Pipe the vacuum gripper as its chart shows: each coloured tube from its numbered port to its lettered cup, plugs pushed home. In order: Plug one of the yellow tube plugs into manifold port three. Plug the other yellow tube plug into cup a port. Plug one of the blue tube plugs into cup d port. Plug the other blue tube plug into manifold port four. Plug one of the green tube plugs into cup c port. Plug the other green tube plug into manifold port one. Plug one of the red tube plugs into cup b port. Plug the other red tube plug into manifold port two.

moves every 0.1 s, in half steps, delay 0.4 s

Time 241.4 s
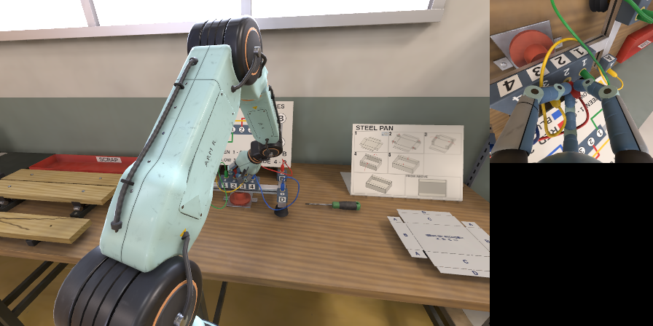C528 R488610441453572551449431550008t500491643i512505646m487504646e492502354

Rt500501500i491496496m510497496
Rt500496501i497500498m504501498
Rt500490502i504504500m497505500
Rt500488503i506505501m495506501
Ri506505501m494506501
Ri504503501
Rt500496501i501501500m498501500
Rt500495501
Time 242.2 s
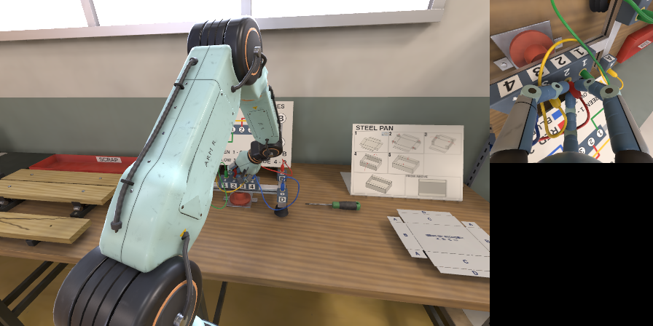C528 R488611441453572551449431551019t500483646i515508646m485508646e492502354

R500498500494498496500
R499494503485494486500t500495502m501500500
R497492505480494479500t500495502
R496492506480494477500
R497490505480494477500t500500501
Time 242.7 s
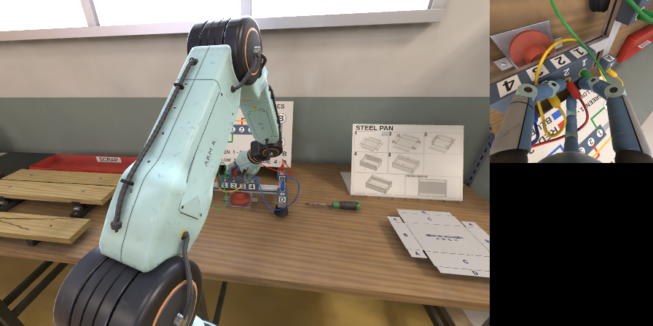C528 R488610441454574550447432551026t500481646i518511647m481511646e492502354

R496490506478494478500t500502499
R496492506477494476500t500503499
R496494508477494476500
R496494508477494476500m499500501
R496494506478494478500
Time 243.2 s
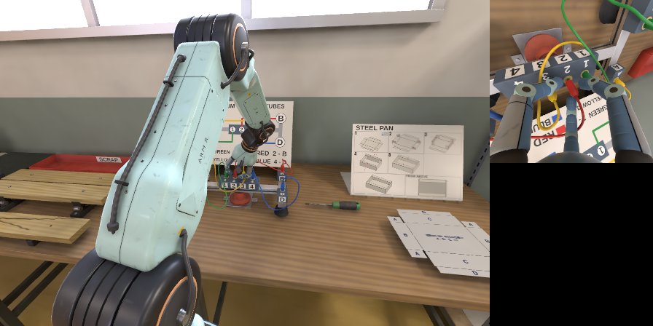C528 R487609441468589532433455559028t500477648i518511647m482511646e486501355

R496494506478494478500
R495496504477494476500
R495498504483494480500
R497498503
hold
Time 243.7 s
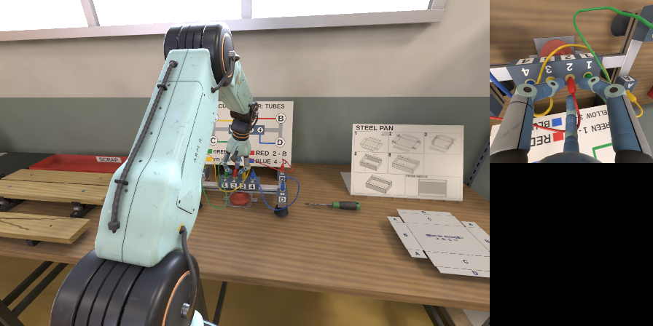C528 R487607442487599511423483561027t500479647i518511647m482510647e480505360

hold
hold
Rm500501500
hold
hold
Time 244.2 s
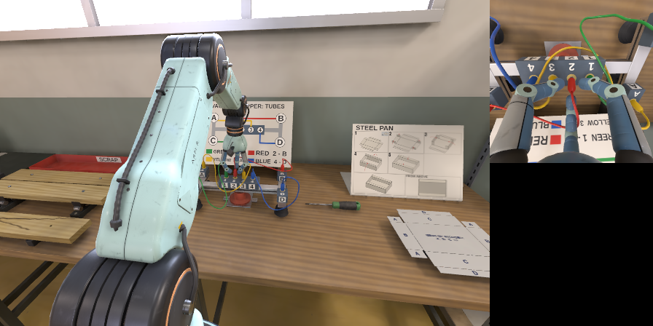C528 R487607442495600503420494560027t500479647i518511647m482510647e477507363

Rm500501499
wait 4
Rm499500501
hold
hold
hold
R502502499499502498500
Rt500505500i496497500m504498500
Rm505498500
Rt500505500i496497500m505498500
Rt500505500i495498500m505497500
Rt500505500i496498500m505497500
Rt500505500i495498500m505497500
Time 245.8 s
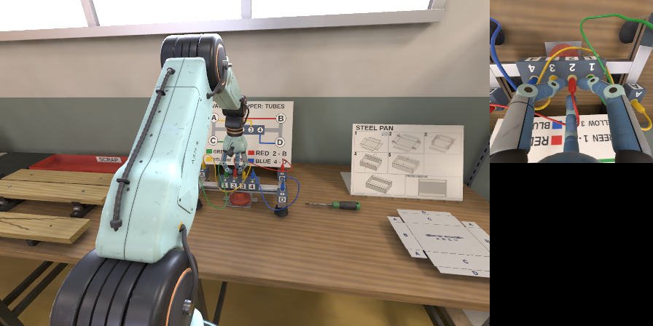C528 R487607442496600503421495561021t500483647i516509647m484509647e477507363

Rt500505500i500500499m501500500
Rt500505500i500500499m500500499
Rt500506497i490494495m511494495
Rt500518488i473485482m527485481
Rt500528478i462478466m538478465
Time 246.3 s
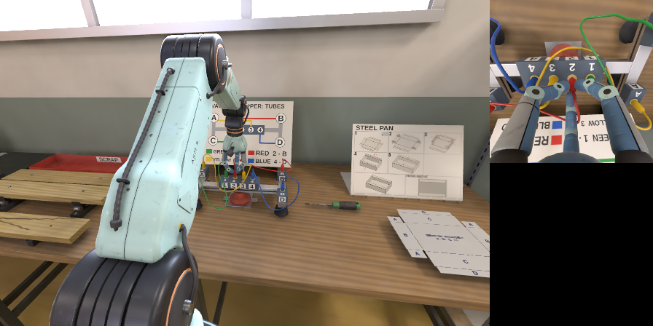C528 R487607442496600503421495561010t500489647i513507647m488506648e477507363

Rt500523483i467482473m533482472
Rt500517489i470485477m529486477
R501504497t500517489i469484476m530486476
Rt500517488i469484475m531485475
R501506497t500518487i468483474m532484473
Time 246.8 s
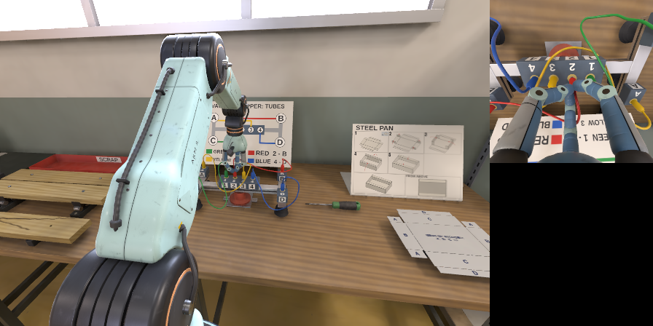C528 R487607442496600503421495561001t500497643i511504646m491502646e477507363

Rt500519486i467483472m533484472
R499508498
R499510498t500520485i466482470m534483470
R499514498t500521485i465481469m535483469
R499518498t500521484i464481468m536482468
R501524497i464481467m536482467
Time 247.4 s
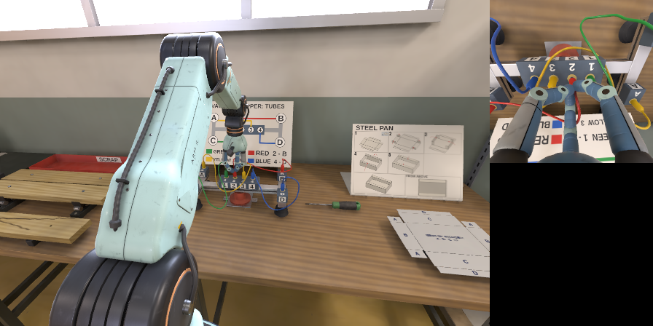C528 R487607442496600503421495561001t500497643i511505646m490503646e477507362

R501528497t500522483i463480466m537482465
R501532497t500522483i463480465m538482464
R501534497t500522483i462479464m538482463
R501536497t500522482i462479463m539482462
R500526506t500519485i466481466m538486464
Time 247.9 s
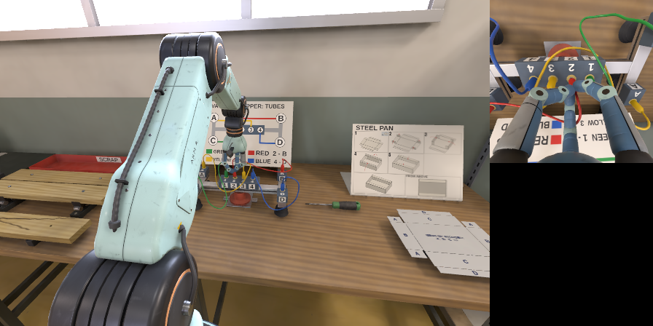C528 R486607442496600504421494561000t500498642i511505646m490502646e477507363

R497500509
R494488508i466482467m538485465
R496488508t500511492i474487478m529490476
R496492508t500493502i494498495m509502494
R496496508t500480506i509507501m493511501
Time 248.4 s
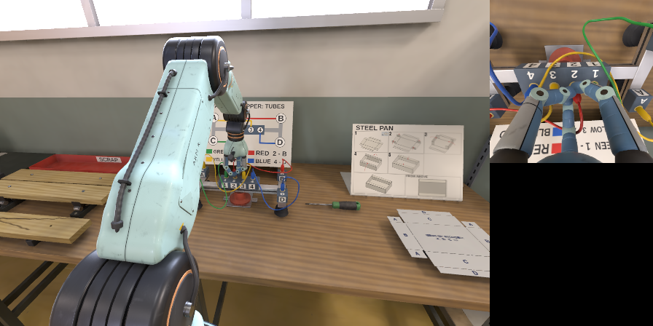C528 R487610441496600503421495561000t500500640i508503644m490498645e477508363

R497496505t500479506i510509502m491513502
R499496503
R498496501i506505502m494508502
Ri503501501m496505501
Ri501500500
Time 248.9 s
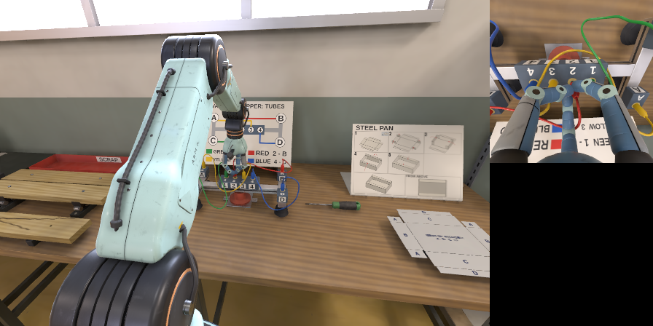C528 R487609442496600503421495561015t500485645i514507645m485504645e477507363

hold
hold
Rm500501500
hold
Rm501500500
Rm501499500
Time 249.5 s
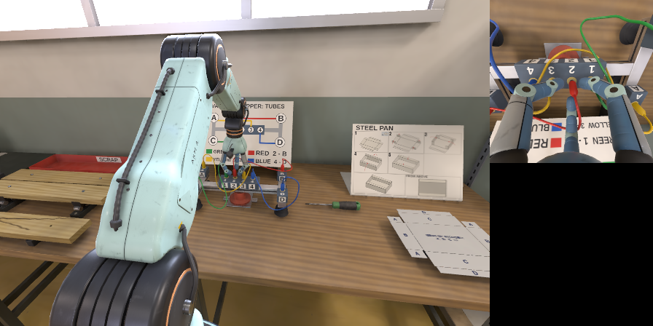C528 R486608442496600503421495561028t500478646i519511647m481512647e477507363

hold
Rm501499500
hold
Rm500499500
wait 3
R499494503i499499500m502499500
R499490504500498500500t500506498i492496497m508496497
R499492503t500504500i496498500m504498500
Rt500504500i497498500m504498500
Rt500502501i498499501m502499501
R500500500t500504501i497498501m504498501
Ri497498500m504498500
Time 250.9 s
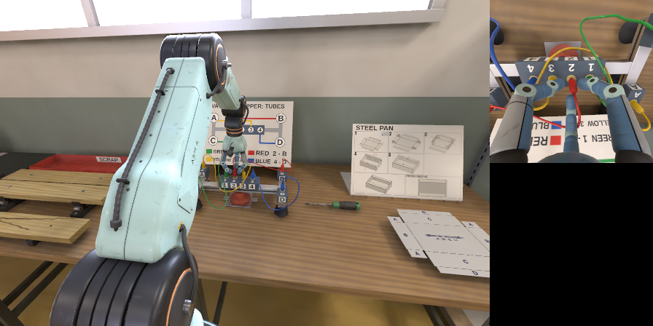C528 R486607442496600503420495560018t500482645i514508645m486508645e477507363

Rt500505500i496498500m505498500
Rt500506500i499500500m500500499
hold
Rt500505500
Rt500504498i494497497m506497498
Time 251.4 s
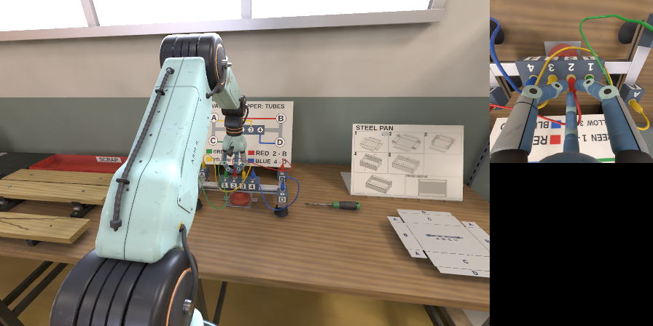C528 R486607442496600503420495560011t500487647i513507647m489506647e477507363

Rt500506496i491495495m509495496
Rt500505497
R500502500
hold
R500504500
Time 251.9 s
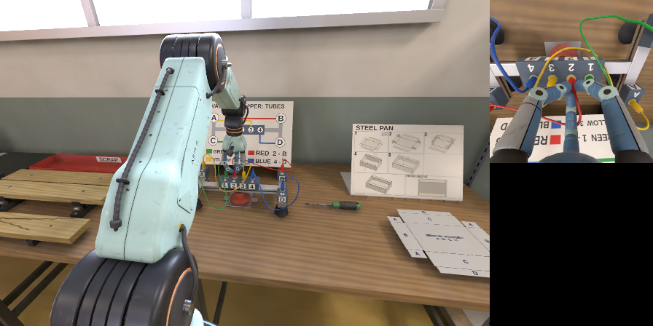C528 R486607442496600503420495560007t500492646i512507647m489506646e477507363

hold
R502506499
R501508497
R501512497
R499516498
R500520500
R500522500
R500526500
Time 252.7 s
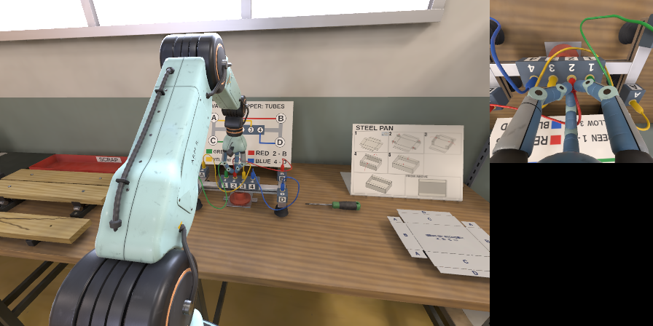C528 R486607442496600503420495560006t500493646i512507646m489505646e477507363

R500526500
R500524500
R499522503
R499512503
R498502501i492496497
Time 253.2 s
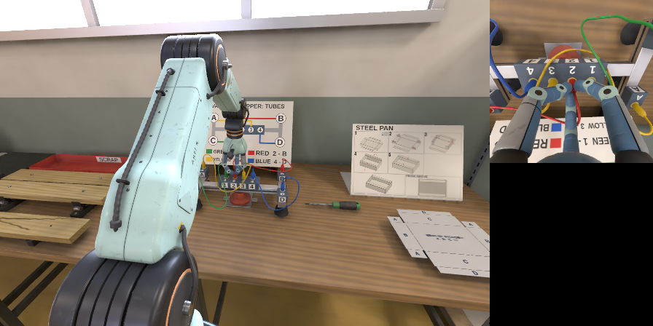C528 R487609442496600504420495560006t500493646i512506646m490505646e477508363

R498500501t500500499i495498498m503499499
R499500503t500492500i502502500m497503500
R499500503t500487501i507505501m492506501
Rt500487501i507505501m492507501
R500496500t500493500i506504500m492506501
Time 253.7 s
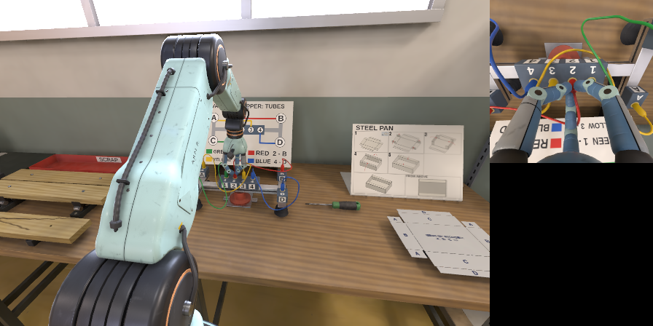C528 R487608442496600503420495560006t500492646i512506646m489505646e477507363

Rm494504501
R500496500m496503500
hold
hold
Rm500501500
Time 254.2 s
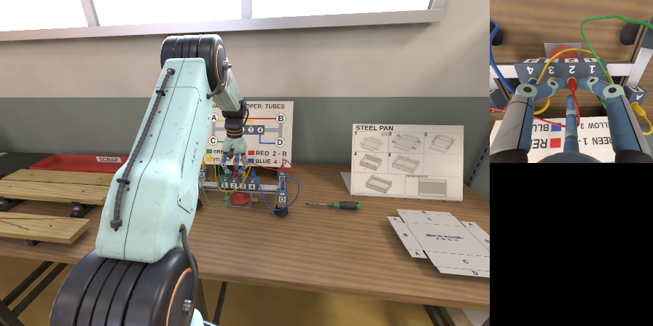C528 R487608442496600503420495560028t500478646i519511647m481511646e477507363

Ri499500500
Rm501500501
hold
R500492500
R500482500m501499500
R500470500
R500460500
R499448496m501500500
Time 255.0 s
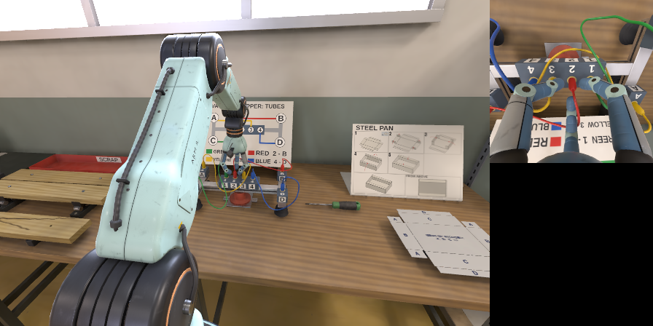C528 R487607442496600503420495560029t500478646i519511646m480512647e477507362

R498438488t500493501i506503501m495504500
R496426476t500489501i510505501m489507500
R496420461t500490500i509505500m490506499
R494422449m494503500
R494428443
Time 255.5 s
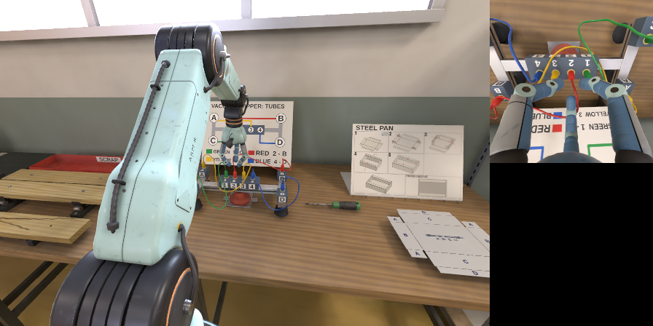C528 R486595441496600503420495560030t500477646i520512646m480512647e476502358

R494438443
R493452447
R493462454
R494470462
R497484478
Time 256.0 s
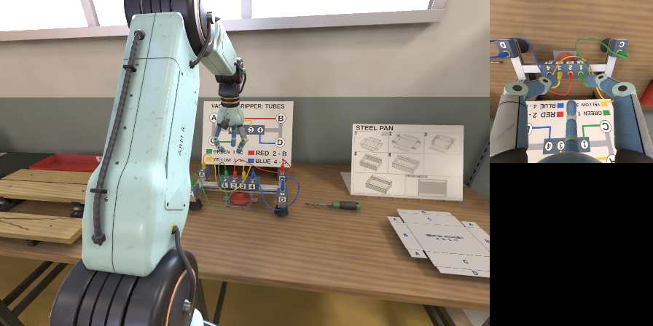C528 R485575428496600504420495560051t500467646i528517646m471517647e474488343

hold
hold
R501500502
hold
hold
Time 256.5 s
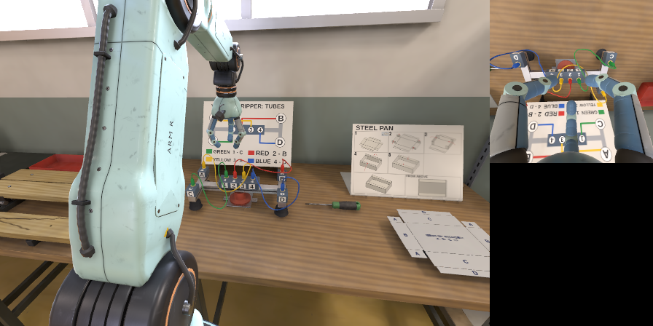C528 R484568419496600503420495560051t500467646i528517646m471517647e473483334

hold
hold
hold
hold
hold
